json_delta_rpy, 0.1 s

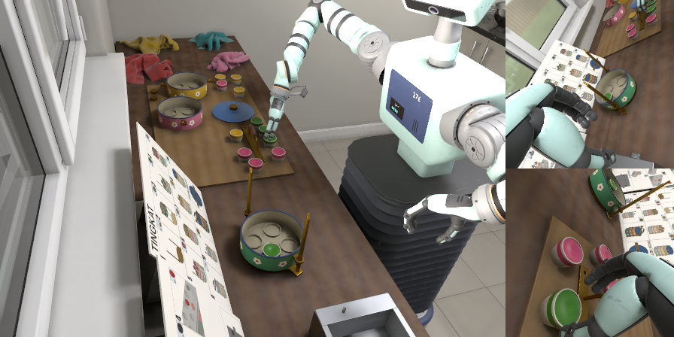R 384 -269 69, 15 -8 -99, 49 87 0, 53, tips 13 7 105, 18 72 105, 3 72 106. L 316 399 274, 6 -7 -100, -70 71 -9, 38, tips 13 -14 104, 18 -65 105, 4 -65 105. Base. Camera 781 778 796, -24 -74 -62, -96 27 5

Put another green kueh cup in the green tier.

{"right": {"position": {"x": -0.2, "y": -0.2, "z": -7.8}}}
